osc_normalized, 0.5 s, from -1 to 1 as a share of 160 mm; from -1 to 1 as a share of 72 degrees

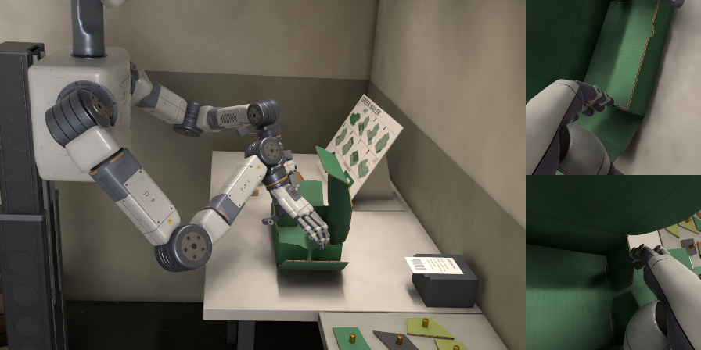R 542 -56 66, -6 4 -100, 84 -53 -7, 96, tips 15 -37 106, 21 131 106, 4 131 108, -12 131 105, -31 125 84. L 499 174 92, -18 16 -97, -71 66 24, 96, tips 15 12 123, 21 -103 125, 4 -106 125, -13 -106 121, -27 -101 104. Base. Camera 348 -1442 745, 7 93 -35, 100 -6 5

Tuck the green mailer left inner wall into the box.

[0.008, -0.007, -0.076, -0.061, -0.095, 0.002, -1.00, 0.000, 0.000, 0.000, 0.000, -0.008, 0.003, 0.000, 0.000, 0.000, 0.000, 0.000, 0.000, 0.000, 0.000, 0.000, 0.004, 0.003, 0.002, 0.000, 0.000, 0.000, -1.00, 0.000, 0.000, 0.000, 0.000, 0.006, 0.002, 0.000, 0.000, 0.000, 0.000, 0.000, 0.000, 0.000, 0.000, 0.000, 0.000, 0.000, 0.000]
